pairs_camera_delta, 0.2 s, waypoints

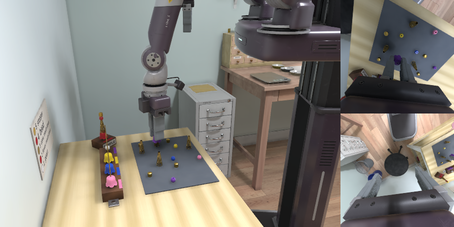R 66 -326 1074, 2 93 37, -9 37 -92, 94. L -39 59 831, 2 93 37, 47 32 -82, 20. Base. Camera 431, -2 -93 -37

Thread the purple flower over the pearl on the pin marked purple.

R: position x=+0 y=+0 z=+0 | L: position x=-38 y=-23 z=-17 rotation rx=+0.1 ry=+7.1 rz=+2.6 grip=-3 | base forward=+0 left=+0 turn_left=+0.0
